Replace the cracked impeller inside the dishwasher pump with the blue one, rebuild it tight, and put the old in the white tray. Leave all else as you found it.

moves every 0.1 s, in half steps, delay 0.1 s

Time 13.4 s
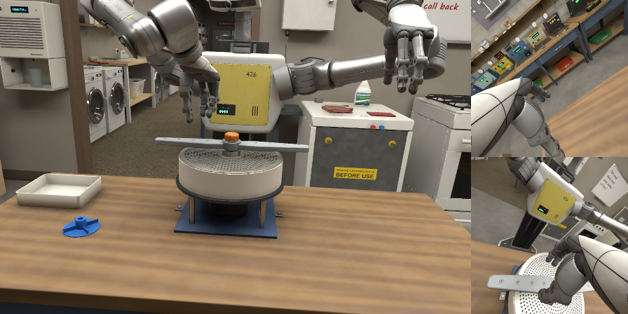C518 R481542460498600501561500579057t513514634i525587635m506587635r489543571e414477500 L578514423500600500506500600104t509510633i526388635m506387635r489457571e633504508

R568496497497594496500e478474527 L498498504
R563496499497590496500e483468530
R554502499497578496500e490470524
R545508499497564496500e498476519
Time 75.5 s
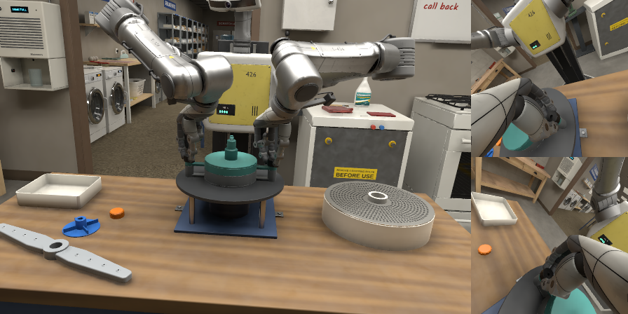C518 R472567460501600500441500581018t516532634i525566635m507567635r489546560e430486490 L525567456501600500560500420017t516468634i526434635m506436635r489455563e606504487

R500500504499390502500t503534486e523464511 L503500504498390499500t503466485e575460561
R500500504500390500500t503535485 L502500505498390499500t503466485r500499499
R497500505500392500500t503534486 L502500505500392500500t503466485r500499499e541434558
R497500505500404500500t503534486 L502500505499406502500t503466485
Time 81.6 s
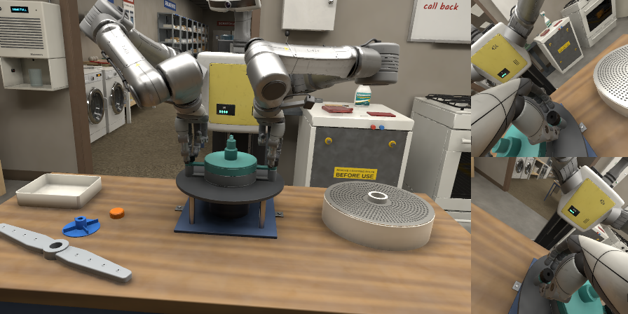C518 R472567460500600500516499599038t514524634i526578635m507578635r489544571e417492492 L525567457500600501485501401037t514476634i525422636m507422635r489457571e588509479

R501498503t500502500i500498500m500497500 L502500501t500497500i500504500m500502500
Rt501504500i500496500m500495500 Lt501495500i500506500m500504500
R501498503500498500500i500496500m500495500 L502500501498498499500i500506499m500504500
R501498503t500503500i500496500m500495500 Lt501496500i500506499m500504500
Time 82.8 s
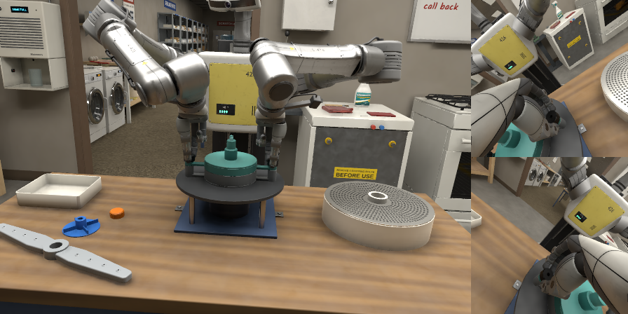C518 R472567460501600500492500600022t515529634i526566636m507569635r489544571e422491490 L525567457501600500508500400021t515469634i526432635m507432635r489457571e594508481

R504498502499392502500t501513497i498496498m500493498r500500498 L503498504499392502500t502478494i498510497m499509497r500500497
R503498504499390502500t502521495i498492497m499490497r500500497 L503498504500390500500t502479494i498511497r500500497e584476547
R500498504497390501500t502521494i498489496m499490496r500500497 L500498504500390500500t502480493m500508497r500500497
R498496504498390499500t501519494i498488496r500500497 L500498504499390502500t501480494r500500497e574460558
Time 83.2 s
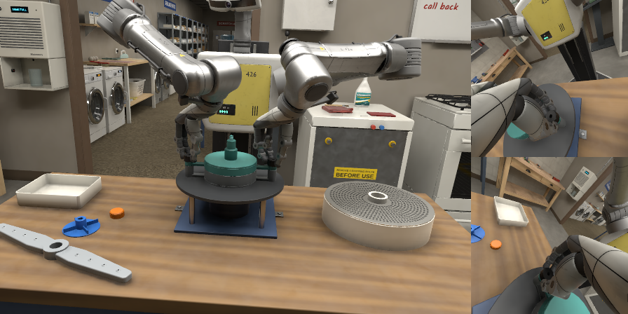C518 R473568460501600501426500567018t516532634i526567635m506567635r489544569e430487490 L525567456501600500574499433018t516467634i526432635m506433635r489457567e611502490

R498498504500390500500t501519494r500500497e508462515 L500498504499388502500t501480493r500499497
R500496504499392502500t501519494r500500497 L501500503497392501500t501480493r500499497
R500498504499406502500t501519494r500500497 L500498504497406501500t501480493r500499497
R498498504498422499500t501519494r500501497 L498498504497422501500t501480493r500499497e502434537
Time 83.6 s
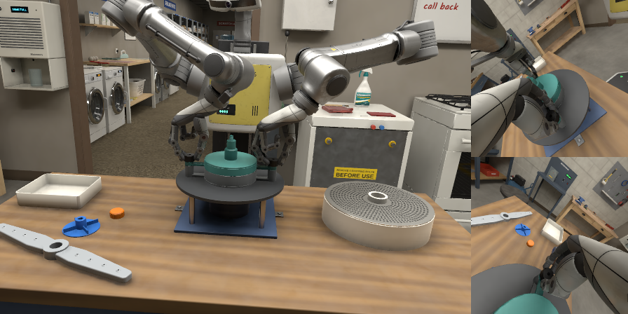C518 R473567460500600501400500506018t516532634i525567635m506566635r489544566e430480493 L526567456501600501600499495018t516467634i526432636m507433634r489456564e619493499

R498498504500432500500t500519494r500501497 L498500504499432502500t501480493
R497498505498430499500t500519494r500501497 L497498505497434501500t501480493m500507497r500499499e505484513
R498498504500428500500t500519494r500501498 L497500505498430499500t501480493i498511496r500498499
R498498504500426500500t500519494 L497500505500426500500t501480493
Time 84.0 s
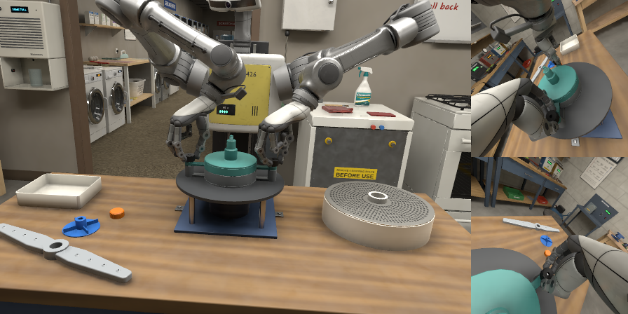C518 R473567460500600500414500449018t516532634i525567635m506566635r489545562e423476497 L526567456501600501586499550018t516467634i526432636m507433634r489455561e622485505

R498498504499418497500t500519494r500502499e440490528 L498498504497416501500t501480493
R497498505499404497500t500519494 L496498503497402501500t501480493
R497498505499392497500t500519494i499489497 L496498503498392499500t500481493i498512496
R498498504501390498500t499519494m500490496 L495498502499390497500t500480493e416486444
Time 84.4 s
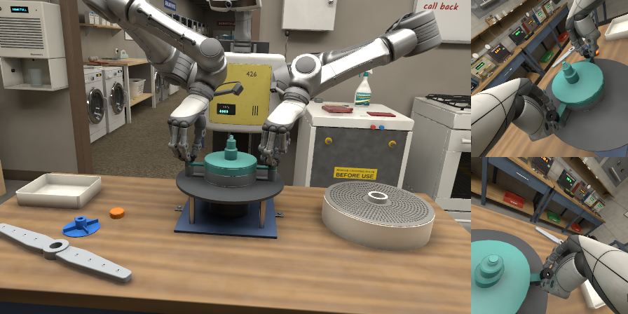C518 R473567460499600500460500408018t516532634i525567635m506567635r489547560e407475505 L526567457499600501540500592018t516467634i526432635m507433634r489453560e618489499

R497498505501392498500t499519494e400526550 L496498503499392497500t500480494
R497498505499394497500t499519494 L497498501499392497500t500479494m500507498
R498498504499406497500t499519494 L497498501499406497500t500479494i498510497
R498498504500424496500t499518494 L497498501500424496500t500479493e415482470
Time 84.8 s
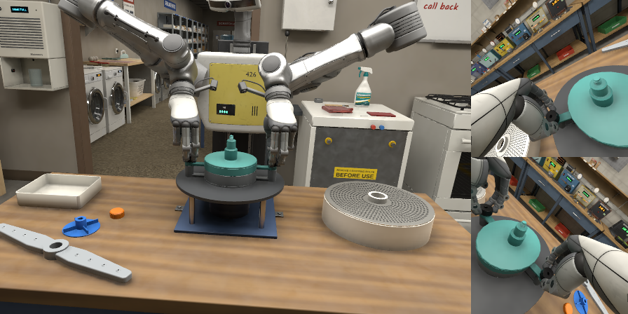C518 R473567460498600500535501406018t516533634i526567636m506567635r489547560e390481513 L525567457498600500466499594018t516468634i526433635m507434634r489453560e599485490

R499498502500448496500t498518494 L499496502500446496500t501478493
R499498502502466496500t498518494 L499498502499464497500t500478493
R499498502501482498500t498518494 L499498502501480498500t500478493
Rt498518494 Lt500479493
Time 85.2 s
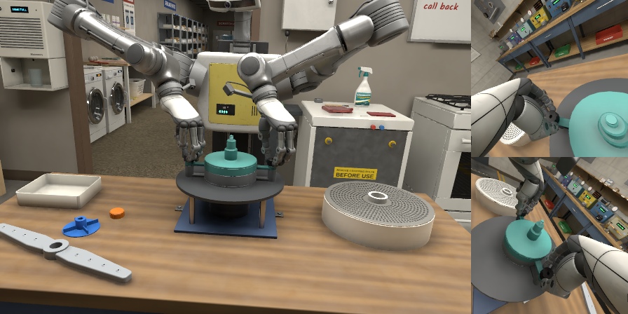C518 R473567460499600499563500423018t516533634i526567636m506567635r489547560e384485515 L525567457499600499437500578018t516467634i526433635m507433635r489453560e591483488

Rt498518494 Lt500479493
Rt498518494 Lt500479493
Rt498517494i498489496 Lt500480494m500506498
Rt499508498i499495498m500495498 Lt500490498i499505499m500503499
Rt500499500i500501500m500500501 L500498500500502500500t500501500i500499500m500501500
R499496502500504500500m500501500 L499498502500504500500m500499500
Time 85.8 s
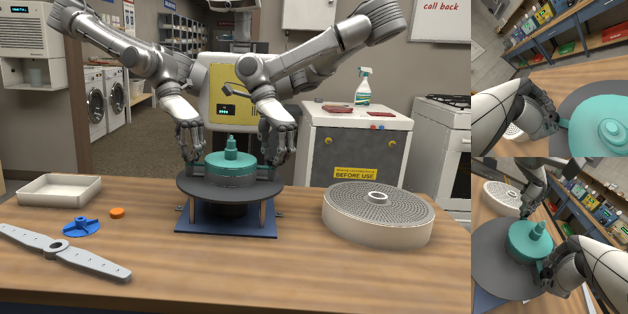C518 R473567460500600499566500425019t516532634i527567636m506567635r489547560e383487516 L525567457500600500434500575019t515468634i526432635m507433635r489453560e590483488

R499498502500506500500e508490497 L499498502500506500500i500499500
R501498503502514501500t500499500i500501500m500501499 L499498502501514498500t500500499i500499500m500499500
R501498503502526501500m500501500 L499500502501524498500t500501500i500498500m500498500
R500500504502548501500t499495500i499505500m500506500r500499501e525486485 L501500503500548500500t499505500i500495500m500494500r500501501
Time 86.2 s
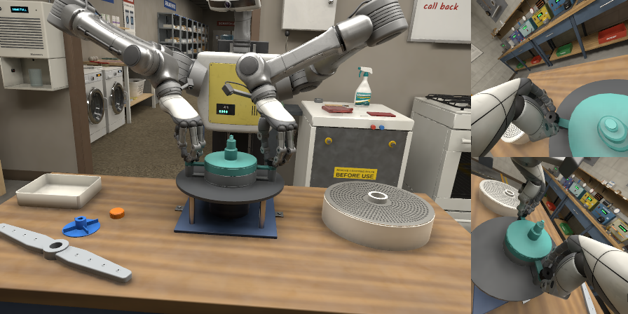C518 R472567460500600500560500420022t515531634i527570636m506569635r489547560e386483515 L525567456500600500440500580023t515470634i526431635m507431635r489453560e592483488

R502500505500574500500t499492500i499510499m500508500r500498505 L501498503500574500500t499507500i500492500m500490500r500502505
R504498502499594502500t499494500i499510499r500497507 L503498504500594500500t499505500r500503507e593524534
R506496501499604502500i499505499r500497507 L505498503501604503500m500496500r500503507
R504496502499610502500i499500500m501501500r500499506 L505500503501610503500r500501506e604530552
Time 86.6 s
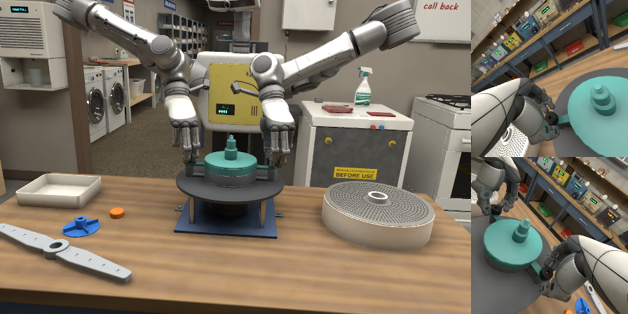C518 R472567460501600501511501401038t514524634i526580635m506577635r489544566e397478509 L525567457501600500490500599037t514476634i526423635m507422635r489456566e609487494

R502498501500612504500i500498500 L504500502501612503500m500501500
R499498502500608504500 L501498503501608503500r500500503
R501500503501600503500r500500501 L499498502501600503500e536490535
R498500504501590503500e579508465 L499498502501592503500e502460523
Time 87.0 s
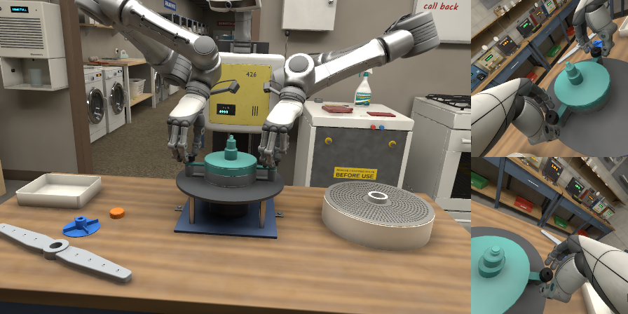C518 R473567460501600500446500416038t514524634i526578635m507577635r489544571e412476501 L525567457501600501555499584038t514476634i526423635m507422635r489456571e621490502

R498500504501582503500e569506473 L497496501501582503500
R498498504502574501500 L498494499499572502500e479476497
R498500504502570501500 L498494499499566502500e498530481
R499500502502574501500 L497498501500574500500e509582462
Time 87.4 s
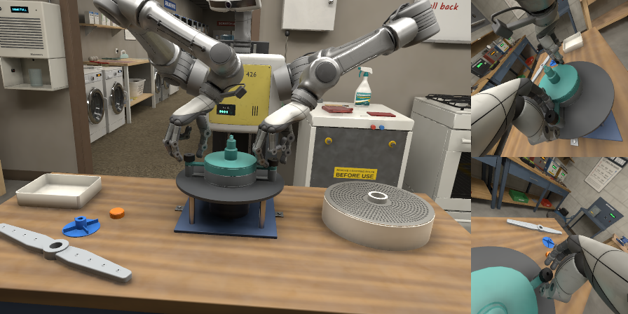C518 R473567460500600500405500467038t514524634i526578635m507577635r489543571e427478495 L526567456501600500594499533038t514476634i526423635m507422635r489457571e620485504

R502500501500588500500 L499500502502590501500
R500500500500600500500 L498498504502604501500
R496500503502608501500e518532482 L496496505502610501500
R496500503502608501500 L494496504503612499500e424554432
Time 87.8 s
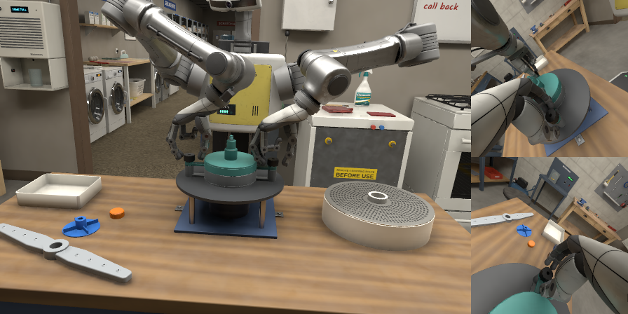C518 R473567460500600500405500531038t514524634i526578635m507577635r489543571e431484491 L526567456500600499595500470038t514476634i526423635m507422635r489457571e617501494

R496498503500610500500 L496498505501614498500
R496498503501610498500 L498498504501612498500e404532440
R496498503501612498500 L498500504501612498500e400516449
R497498501499604497500 L499498502500606496500e404502460
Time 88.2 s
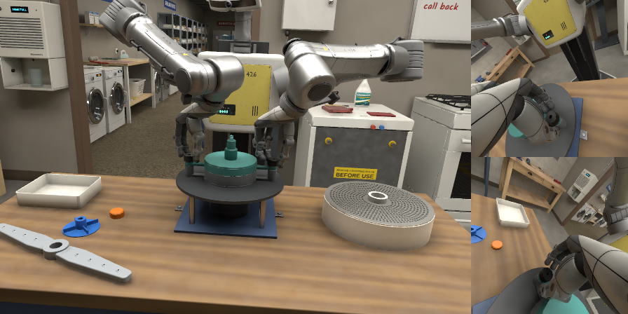C518 R473567460500600501455499589038t514524634i526578635m507577635r489543571e426490489 L525567456498600500546501411038t514476634i526423635m507422635r489457571e600507483

R496500503498584499500 L499498502500586496500
R498498504500562500500 L499498502500562496500
R501498503501540498500e478504505 L502498501499540497500
R501498503499522497500 L504498502497524496500
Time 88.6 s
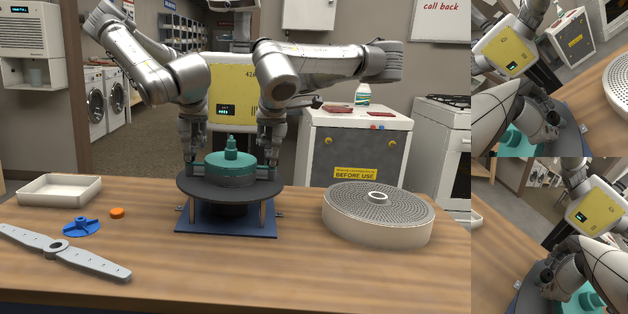C518 R473567460499600500509500600038t514524634i526578635m507577635r489543571e418492491 L525567457499600501492501400038t514476634i526423635m507422635r489457571e589508479

hold
R501498503500502500500 L501500503
L500498500500500500500
hold
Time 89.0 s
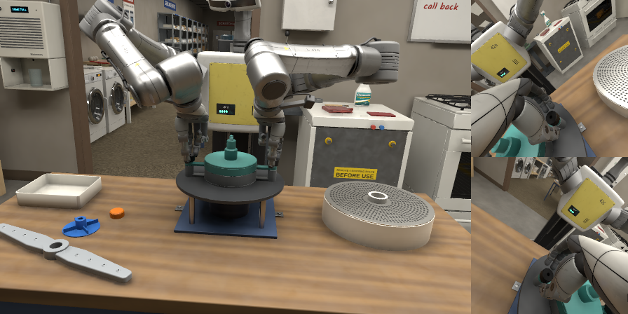C518 R473567460500600500516500599038t514524634i526578635m507577635r489543571e417491492 L525567457500600500485500401038t514476634i526423635m507422635r489457571e588508479

hold
Rt500502500i500498500m500497500 L500500504t501497500i500502500m500503500
R501500503498498499500t501504500i500496500m500495500 Lt501495500i500505500m500505500
L501500503500498500500t501495500m500505500
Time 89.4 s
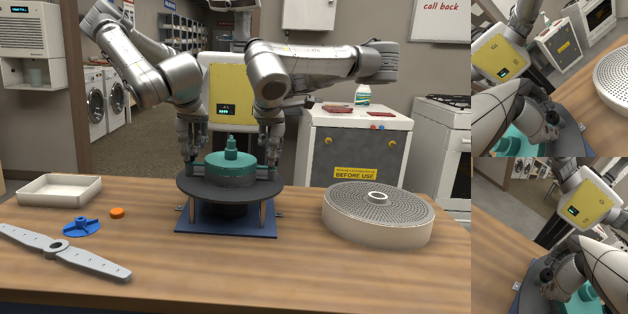C518 R473567460500600500516500599036t514525634i526577635m507576635r489543571e417491492 L525567457500600500485500401035t514475634i526424635m507424635r489457571e588508479

R499498502500498500500t501503500i500496500m500495500 Lt501496500i500505500m500505500
R499498502500498500500t500503500i500496500m500495500 L501498503500498500500t501496500i500505500m500505500
R501498503500498500500i500496500m500495500 L501498503500496500500t501496500i500505500m500505500
R500498504500494500500t500503500i500496500m500495500 L501498503498494499500t500499500i500505500m500505500
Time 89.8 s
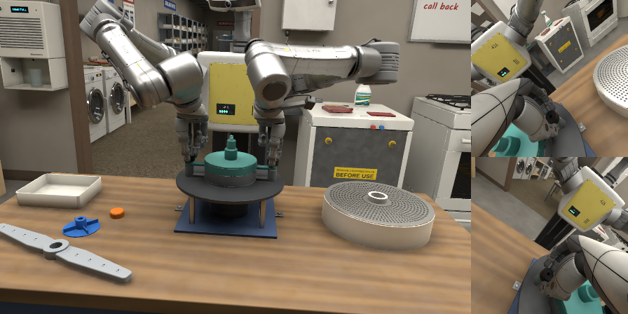C518 R473567460500600500514500599026t515529634i526572635m507570635r489543571e417491492 L525567457500600500486500401023t515470634i526430635m507430635r489457571e589508479

R501498503500490500500t500503500i500496500m500501500 L501498503498490499500t500501500i500505500m500502500
R501500503500476500500t500501500i500496500 L501498503500478500500t501492498i499503499m500503498r500500499e507496503
R501500503500460500500t500499500i500496500 L500498500500460500500t502483496i499506498m499507497r500500497
R501498503500432500500t500504499i500499500m500496499 L502498501500432500500t502476493i498508497m499509496
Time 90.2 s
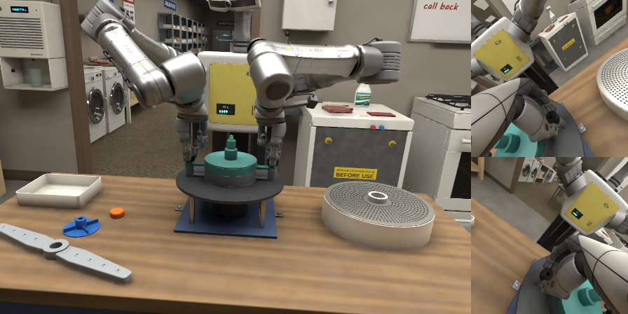C518 R473567460501600500502500600023t515529634i526568635m507570636r489543571e420492491 L525567457500600500498500400021t515470634i526433636m507432635r489457571e591507480

R501498503498406499500t501513497i499496499m499492498r500500498 L503498504499406502500t502482494m499508497r500500497e567492526
R503498504497392501500t502520494i498492497m499489496r500500497 L503498504499394502500t502481494i498510497r500500497
R503498504499390502500t502520494i498490497m499490496r500500497e551472500 L502498505499390502500t502480493i498510496m500508496r500500497e582478546
R500498504499390502500t501520494i498490496m500490496r500500497 L500498504499390502500t501480493r500500497
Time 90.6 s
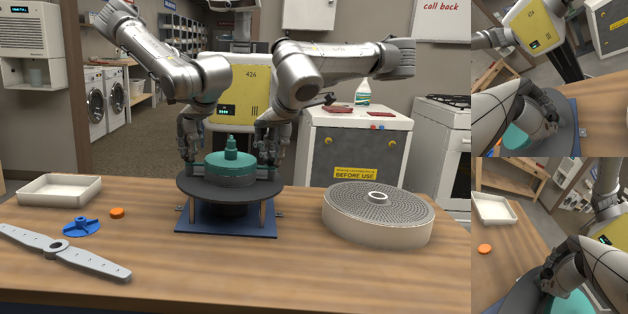C518 R473567460501600500440501580019t516532633i525567635m506567635r489543569e429488490 L525567456501600500559499420019t516467634i526432635m506433635r489457567e607504487

R500496504499390502500t501519494r500500497 L500498504499390502500t501480494m500508497r500499497e574460558
R500498504499390502500t501519494r500500497 L500498504499390502500t501480494r500499497
R500498504499392502500t501520494i499490497r500500497 L501498503497392501500t501480494r500499497e541434558
R498496504498408499500t501519494r500501497 L500498504497408501500t501481494
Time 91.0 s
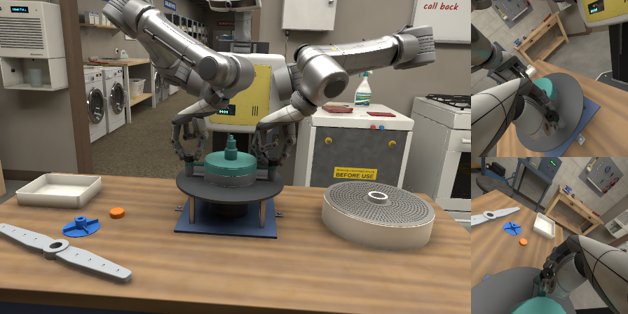C518 R473567460500600501401500516018t516532634i525567635m507567635r489544565e431480493 L526567456501600500599499485018t516467634i525432635m506433635r489456563e619493499

R497498505500424500500t501519494r500501497 L498498504499424502500t501481494r500499498e499430535
R498498504500432500500t501519494 L499498502499432502500t501481494i498511497
R498498504500432500500t501519494r500501498 L498498504498434499500t501481494r500498499e499474515
R498498504498430499500t500519494e463482522 L497500507498434499500t500481494e522534500
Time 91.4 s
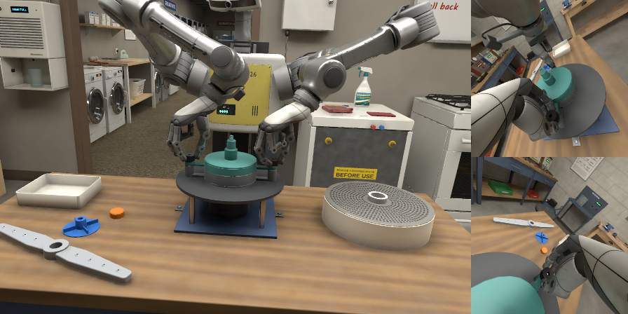C518 R473567460499600501408500462018t516533634i526567635m507567635r489545562e425476496 L526567456500600501592499539018t516467634i525431635m506433635r489455561e620482506

R498498504498430499500t500519494r500501499 L497500505499430502500t500481494e526562488
R498498504500422500500t500519494r500502499 L498498504499420502500t500481494
R498498504501406498500t500519494 L498498504498406499500t500481494
R496498503499394497500t500519494e405506541 L496498503498394499500t500481494
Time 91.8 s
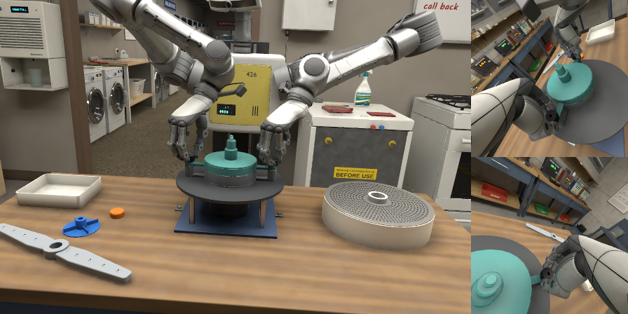C518 R473567460499600501441500420018t516533634i526567635m507567635r489546560e414474502 L526567457500600501560500580018t516467634i525432635m506433635r489453560e622491502

R496498503499390497500t500519494 L497498501498390499500t500481494
R498498504499392497500t500519494 L497498501499390497500t500481494e404478442
R498498504501394498500t500519494 L497498501499392497500t500481494
R498498504499404497500t500519494 L499498502499402497500t500480494e396472458
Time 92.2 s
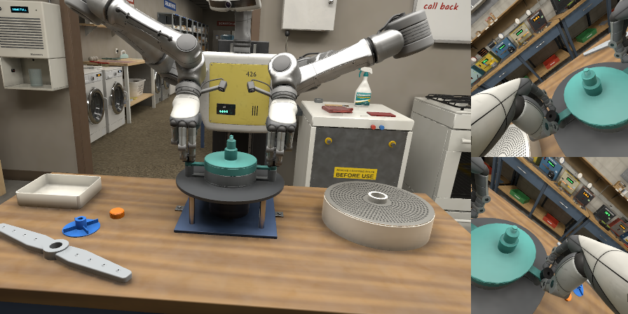C518 R473567460499600500514501401018t516533634i526567635m507567635r489547560e394478511 L525567457499600500487500599018t516468634i525432635m506433635r489453560e605488492

R498498504499420497500t500519494m499489496 L501498503500420496500t500480493
R499498502500442496500t500519494 L501498503502440496500t499480493
R499498502502462496500t500518494e475528506 L501498503501460498500t499480493
R500498500501480498500t500518494 L501498503501478498500t499480493
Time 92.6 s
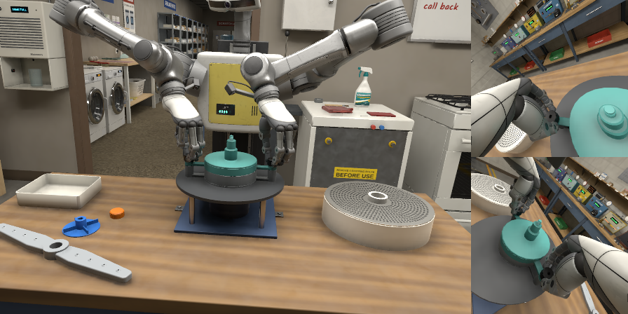C518 R473567460499600499561500421018t516533634i526567635m506567635r489547560e385484515 L525567457499600500439500580018t516468634i525433635m506434635r489453560e592485488

R500498500501492498500t499518494 Lt499480494
Rt499519494 Lt499483494i499508497m501506497
R499498502t499519494 Lt498487496i499506498m501504498
Rt499519494 Lt498487496
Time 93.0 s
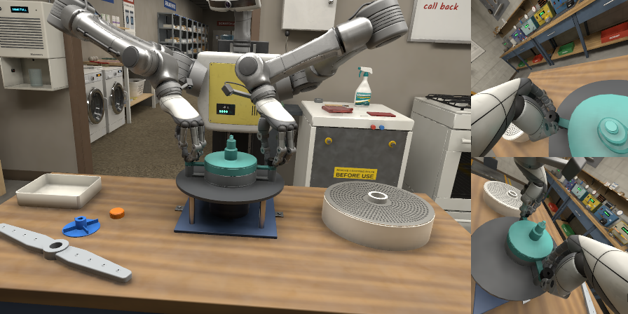C518 R473567460500600499566500425018t516533634i526567635m506567635r489547560e384485516 L525567457500600500435500576019t516468634i525432635m507433635r489453560e591484487

Rt499510497i499494498m500494497 Lt499492498i499504499m500503499
Rt500501500i500499500m500499500 Lt500499500i500501500m499501500
R499498502500504500500t500499500i500501500m500501500 L500498500500502500500t500501500i500499500m499500500
R499498502500506500500 L499498502500504500500m500499500
R499498502500512500500t500499500i500501500m500501500 L501498503500510500500i500499500
R501498503502522501500 L501498503500522500500t500501500i500499500m500499500
